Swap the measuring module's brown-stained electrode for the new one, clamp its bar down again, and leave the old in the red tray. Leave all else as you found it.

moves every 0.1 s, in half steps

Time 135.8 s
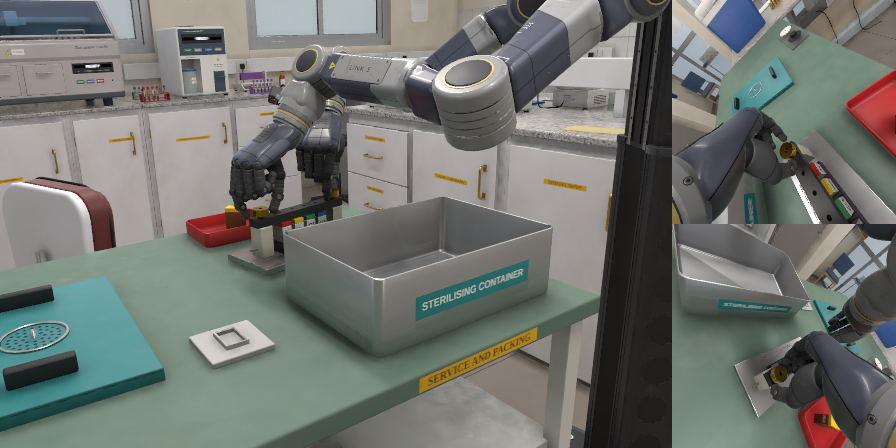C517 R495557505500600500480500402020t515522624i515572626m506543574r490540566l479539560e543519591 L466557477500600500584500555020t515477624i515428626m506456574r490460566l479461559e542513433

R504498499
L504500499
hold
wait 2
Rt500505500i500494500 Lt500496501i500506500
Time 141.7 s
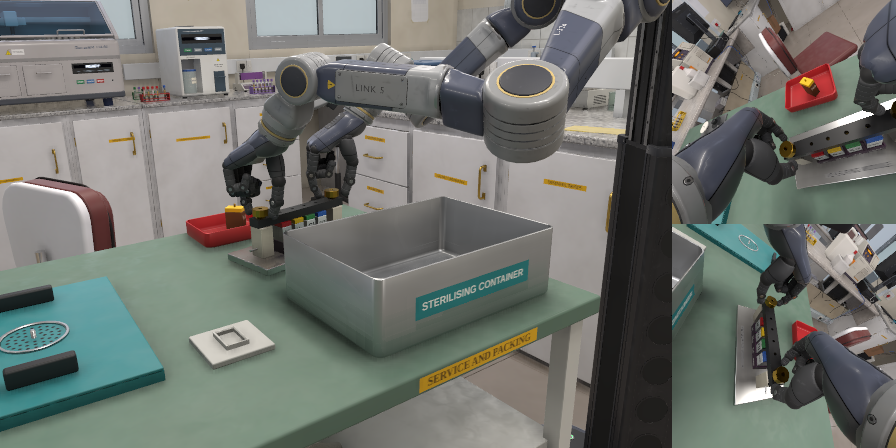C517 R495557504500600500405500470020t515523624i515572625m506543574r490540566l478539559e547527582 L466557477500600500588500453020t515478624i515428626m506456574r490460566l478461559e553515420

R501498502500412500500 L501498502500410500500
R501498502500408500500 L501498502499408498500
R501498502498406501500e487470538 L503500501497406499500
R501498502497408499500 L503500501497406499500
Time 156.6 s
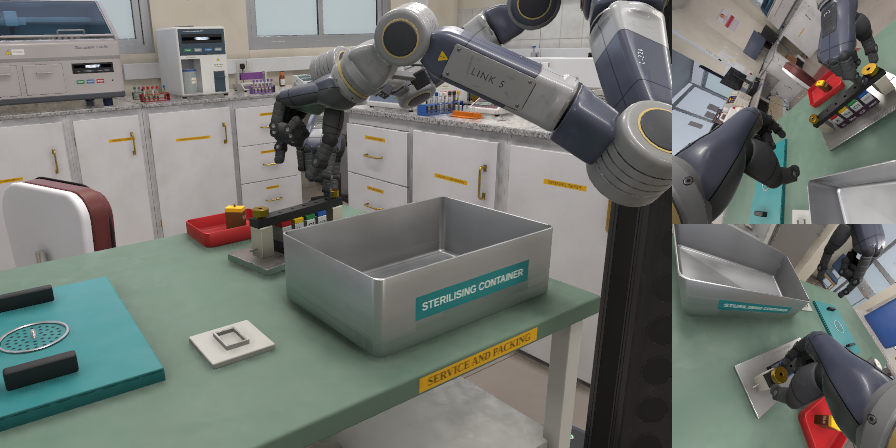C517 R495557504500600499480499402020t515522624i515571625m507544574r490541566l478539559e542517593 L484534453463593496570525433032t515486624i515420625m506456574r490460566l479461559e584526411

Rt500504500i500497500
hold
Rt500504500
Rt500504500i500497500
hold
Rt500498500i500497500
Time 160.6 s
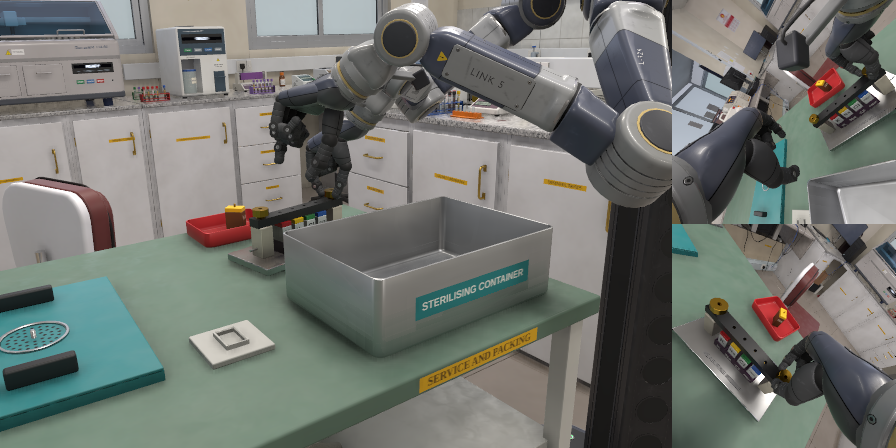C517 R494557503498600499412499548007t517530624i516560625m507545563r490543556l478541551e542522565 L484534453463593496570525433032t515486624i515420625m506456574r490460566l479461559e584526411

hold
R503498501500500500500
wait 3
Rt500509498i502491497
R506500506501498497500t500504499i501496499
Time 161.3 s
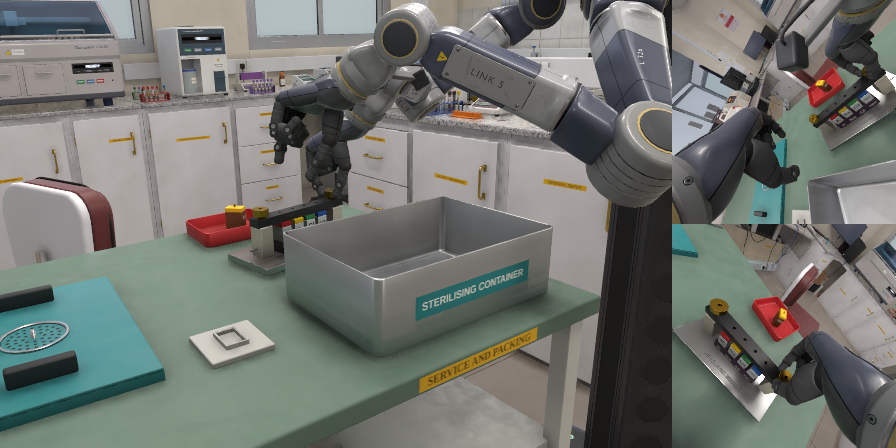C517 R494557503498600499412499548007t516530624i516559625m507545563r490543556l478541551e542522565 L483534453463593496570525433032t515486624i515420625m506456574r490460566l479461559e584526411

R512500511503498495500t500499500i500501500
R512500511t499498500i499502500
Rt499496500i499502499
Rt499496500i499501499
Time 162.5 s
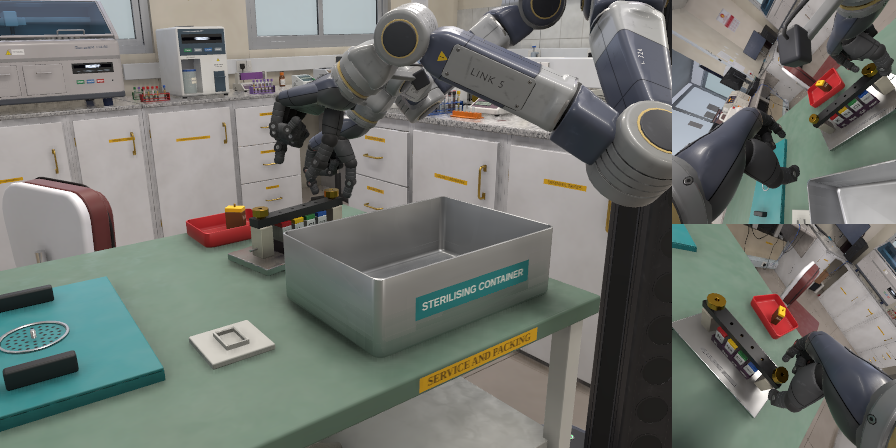C517 R495556504500600500412500547032t515515624i515579626m506543574r490541565l478539558e542522565 L484534453463593496570525433032t515486624i515420625m506456574r490460566l479461559e584526411

R503462501m500500501r500499502
R497450511501490504500
R494446527502478512500l501500501
R489454544500466519500
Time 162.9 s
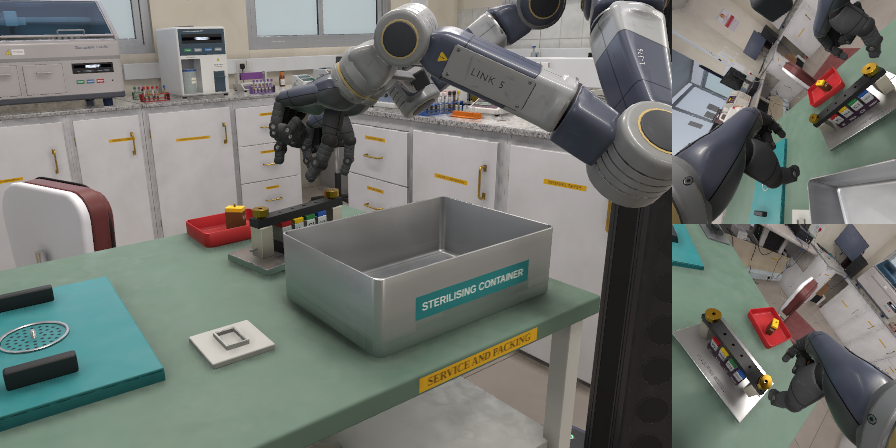C517 R493546508494600500407494536032t515515624i515579626m506543574r490540566l479539559e540520569 L484534453463593496570525433032t515486624i515420625m506456574r490460566l479461559e584526411

R484462556500456525500e513506599 L503498503
R484468562500452527500e526508611
R484470562500452527500e540512611
R487472557500454525500e549510604
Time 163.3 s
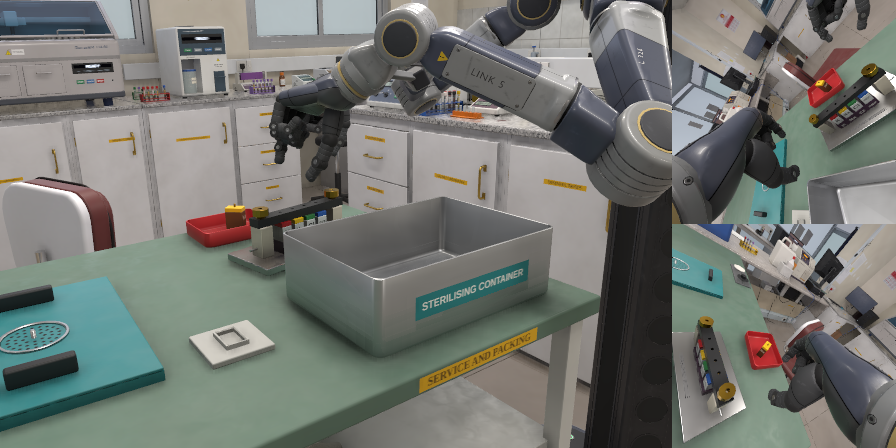C517 R488539521474597494403474501032t515515624i515579626m506543574r490540566l479539560e545522592 L484534453463593496570525433032t515486624i515420625m506456574r490460566l479461559e584527411

R487474551499460523500e553506592
R490480539499470517500
R494486527499480511500
R498492513500490506500
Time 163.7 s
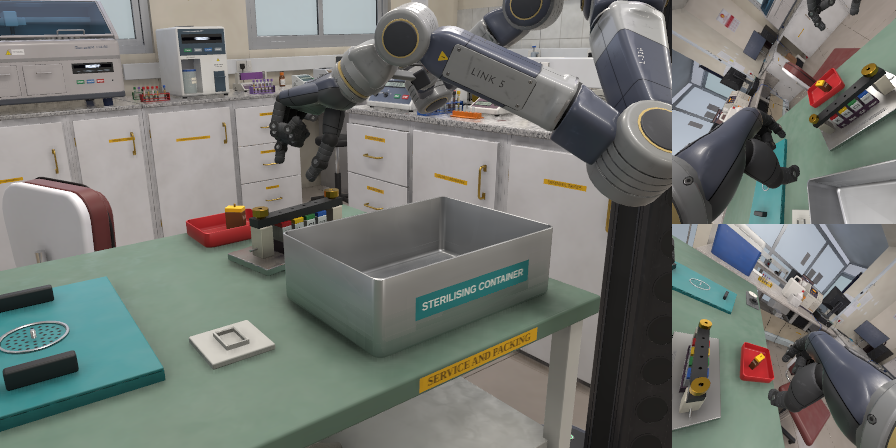C517 R485535528465593488409463482032t515515624i515579626m506543574r490540566l479539560e554523608 L484534453463593496570525433032t515486624i515420625m506456574r490460566l479461559e584527411

hold
hold
hold
hold
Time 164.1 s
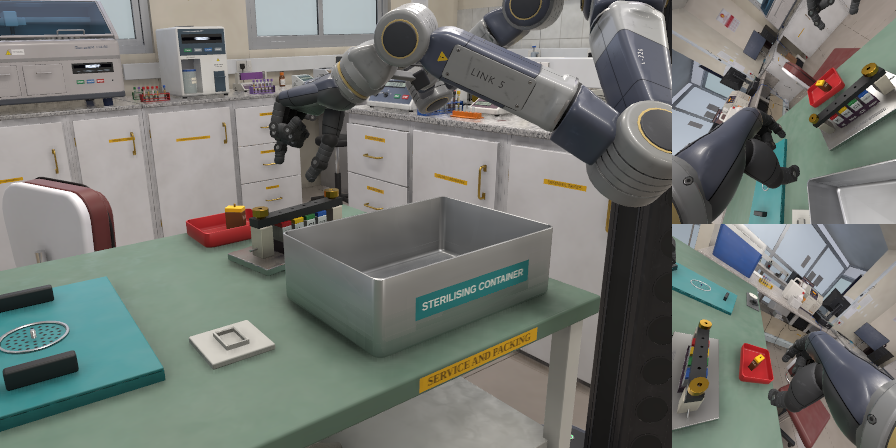C517 R485535528465593488409463482032t515515624i515579626m506543574r490540566l479539560e555523609 L484534453463593496570525433032t515486624i515420625m506456574r490460566l479461559e584527411

hold
hold
hold
hold
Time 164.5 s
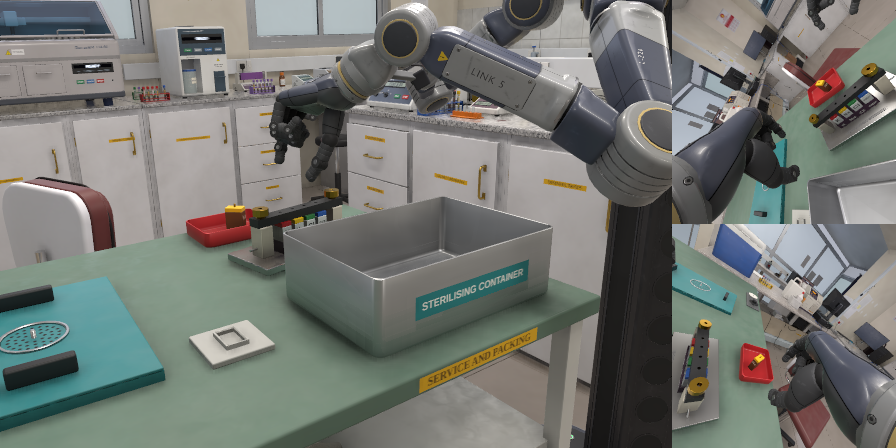C517 R485535528465593488409463482032t515515624i515579626m506543574r490540566l479539560e555523609 L484534453463593496570525433032t515486624i515420625m506456574r490460566l479461559e584527411

hold
hold
hold
hold
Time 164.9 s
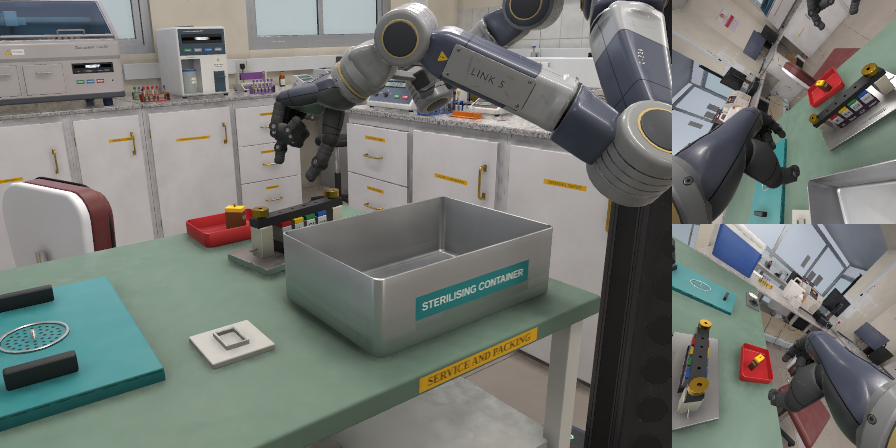C517 R485535528465593488409463482032t515515624i515579626m506543574r490540566l479539560e555523609 L484534453463593496570525433032t515486624i515420625m506456574r490460566l479461559e584527411

done
